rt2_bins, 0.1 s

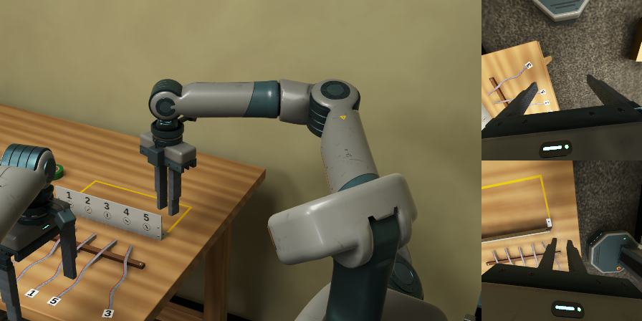R 602 -456 123, 0 0 -100, -98 22 0, 26. L 630 -96 123, 0 0 -100, 0 100 0, 128. Camera -53 525 879, 39 -79 -47, -88 -46 5

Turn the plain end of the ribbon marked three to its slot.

0 134 131 124 128 128 142 203 128 128 128 128 128 128 0
